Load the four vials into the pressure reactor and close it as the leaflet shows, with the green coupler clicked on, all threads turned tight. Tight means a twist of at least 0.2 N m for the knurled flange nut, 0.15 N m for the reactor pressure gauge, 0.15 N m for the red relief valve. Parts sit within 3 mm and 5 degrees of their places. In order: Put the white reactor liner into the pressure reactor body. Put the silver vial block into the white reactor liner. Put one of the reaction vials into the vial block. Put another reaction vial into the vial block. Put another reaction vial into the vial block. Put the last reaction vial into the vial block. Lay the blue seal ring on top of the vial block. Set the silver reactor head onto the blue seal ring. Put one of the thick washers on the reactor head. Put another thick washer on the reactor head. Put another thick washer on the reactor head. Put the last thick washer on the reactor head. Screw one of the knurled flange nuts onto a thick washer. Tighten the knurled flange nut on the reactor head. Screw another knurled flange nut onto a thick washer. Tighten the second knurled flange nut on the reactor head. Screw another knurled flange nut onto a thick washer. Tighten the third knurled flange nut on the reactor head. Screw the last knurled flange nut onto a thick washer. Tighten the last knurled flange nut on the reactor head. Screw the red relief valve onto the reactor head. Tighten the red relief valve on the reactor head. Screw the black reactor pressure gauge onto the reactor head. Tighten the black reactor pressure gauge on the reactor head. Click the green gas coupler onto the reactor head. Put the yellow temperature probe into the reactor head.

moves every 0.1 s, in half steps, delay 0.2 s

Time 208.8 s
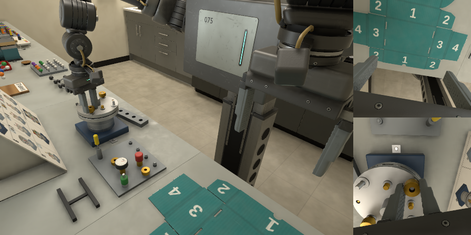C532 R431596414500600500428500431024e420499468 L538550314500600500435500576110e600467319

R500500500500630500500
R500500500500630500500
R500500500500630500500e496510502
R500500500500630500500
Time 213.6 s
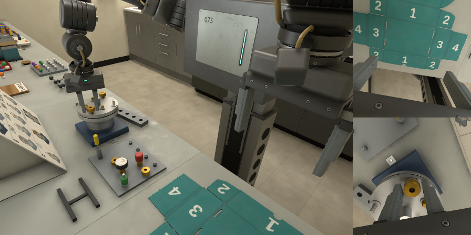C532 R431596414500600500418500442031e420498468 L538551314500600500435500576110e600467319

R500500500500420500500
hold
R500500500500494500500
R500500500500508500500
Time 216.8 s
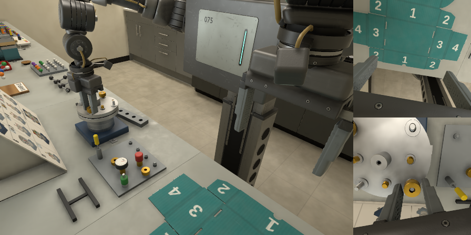C532 R431597414500600500584500446031e417505469 L538550314500600500435500576110e600467319

R500500500500376500500
R500498500500372500500e506484497
R500498500500372500500
R501500501500372500500
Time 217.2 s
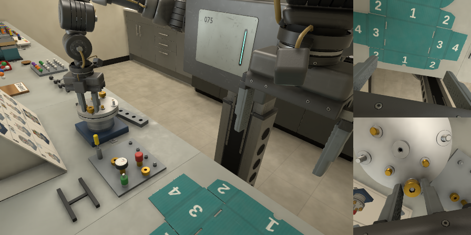C532 R431597414500600500600500507031e418504469 L538550314500600500435500576110e600467319

R501500501500370500500e506486497
R500500500500370500500
R500500500500368500500e508482494
R500500500500370500500
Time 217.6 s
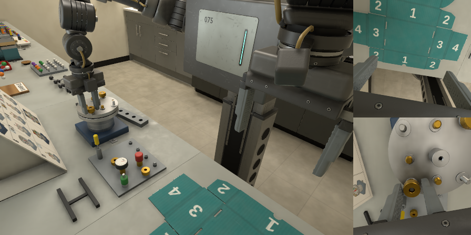C532 R431597414500600500548500588031e419500468 L538551314500600500435500576110e600467319

R500498500499370501500
R500500500500370500500e506484497
R500500500500370500500
R500500500500372500500e499502501
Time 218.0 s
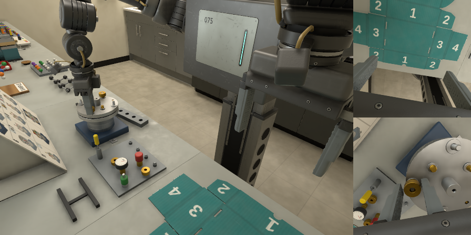C532 R431597414500600500461500592031e420498467 L538550314500600500435500576110e600467319

R500500500499372499500
R500500503500370500500
R499498501500370500500
R501500499500370500500e497504500
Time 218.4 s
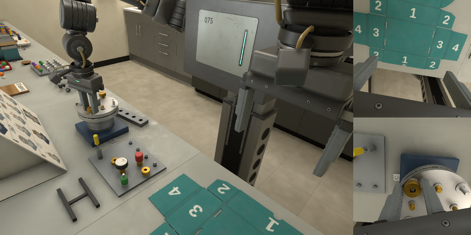C532 R431597414500600500408500538031e420498467 L538551314500600500435500576110e600467319

R501500499500370500500
R500500500500370500500
R499500501500370500500
R500500500499370499500e497508503
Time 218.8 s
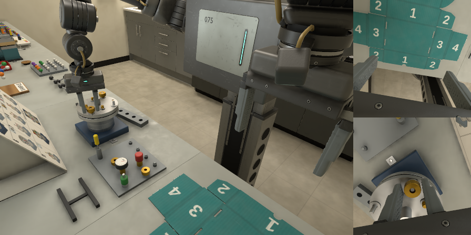C532 R431597414500600500418500443031e420497467 L538550314500600500435500576110e600467319

R500500500499372499500
R500500500500378500500
R499500501500420500500
R501500501500466500500
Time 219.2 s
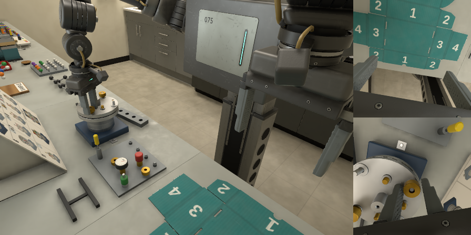C532 R430597414500600500493500400031e420498467 L538550314500600500435500576110e600467319

hold
R500498500
hold
R500500500500500500469
hold
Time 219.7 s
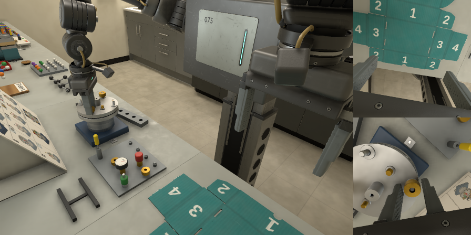C532 R431597414500600500508500400031e420497467 L538550314500600500435500576110e600467319

hold
hold
R500500500500528500500
R500500500500576500500
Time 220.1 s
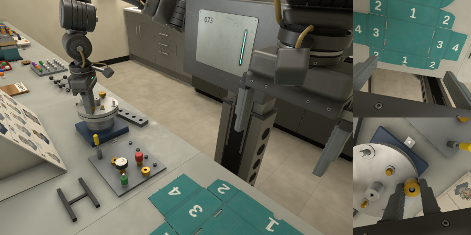C532 R431597414500600500508500400024e421497467 L538550314500600500435500576110e600467319

R500500500500614500500e496510502
R500500500500628500500
R500500500500630500500
R500500500500630500500
